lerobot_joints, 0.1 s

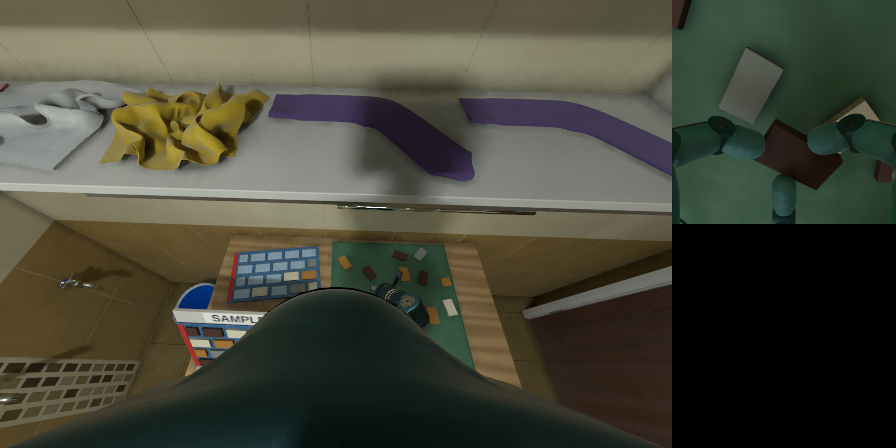R joints 54 -9 103 40 -89 96, 286 -164 54, 0 -1 -100, -86 -51 1, 36, tips 0 -24 135, 24 14 137, -24 14 137. Torso joints 810. Base. Head 0 57. Camera 107 0 891, 54 0 -84, 0 -100 0
{"j1.pos": 54.5, "j2.pos": -9.3, "j3.pos": 103.4, "j4.pos": 39.6, "j5.pos": -89.5, "j6.pos": 96.3, "grip.pos": 24, "thumb_x.pos": 0.0, "thumb_y.pos": -23.8, "thumb_z.pos": 134.6, "index_x.pos": 23.8, "index_y.pos": 13.8, "index_z.pos": 136.8, "middle_x.pos": -23.6, "middle_y.pos": 13.6, "middle_z.pos": 136.8, "t1.pos": 810.3, "forward.pos": 0.0, "left.pos": 0.0, "turn_left.pos": 0.0, "pan.pos": 0.1, "tilt.pos": 57.3}

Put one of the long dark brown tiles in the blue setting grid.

{"j1.pos": 55.2, "j2.pos": -9.7, "j3.pos": 104.0, "j4.pos": 39.8, "j5.pos": -90.0, "j6.pos": 95.8, "grip.pos": 14, "thumb_x.pos": 0.0, "thumb_y.pos": -21.4, "thumb_z.pos": 133.4, "index_x.pos": 14.3, "index_y.pos": 8.8, "index_z.pos": 131.7, "middle_x.pos": -14.1, "middle_y.pos": 8.1, "middle_z.pos": 131.7, "t1.pos": 810.4, "forward.pos": 26.6, "left.pos": 0.0, "turn_left.pos": 0.0, "pan.pos": 0.2, "tilt.pos": 57.3}
